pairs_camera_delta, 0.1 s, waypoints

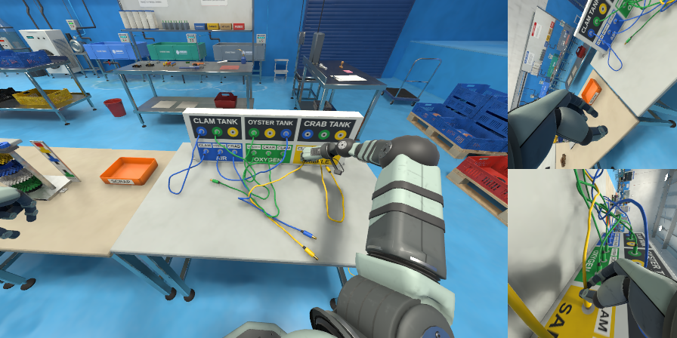R 236 -43 788, -3 19 98, -99 -11 -1, 0, tips 14 32 104, 15 47 106, 6 38 53, -9 36 47. L -437 105 318, -21 73 65, 3 66 -75, 10, tips 12 -23 104, 13 -55 105, 5 -37 63, -8 -34 55. Base. Head -27 41. Camera 1369, 0 -75 -66

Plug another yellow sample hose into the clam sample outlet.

R: position x=+1 y=-3 z=+1 rotation rx=-0.1 ry=-0.4 rz=-0.5 grip=+1 thumb thumb_x=+1 thumb_y=+22 thumb_z=-10 index index_x=+3 index_y=-22 index_z=-11 middle middle_x=+0 middle_y=+0 middle_z=+0 ring ring_x=+1 ring_y=-1 ring_z=+1 | L: position x=+1 y=-1 z=+1 rotation rx=-0.1 ry=+0.2 rz=+0.5 thumb thumb_x=+0 thumb_y=+0 thumb_z=+0 index index_x=+0 index_y=+0 index_z=+0 middle middle_x=+0 middle_y=+0 middle_z=+0 ring ring_x=+0 ring_y=+0 ring_z=+0 | base forward=+0 left=+0 turn_left=+0.0 | head pan=+0.7 tilt=+0.0
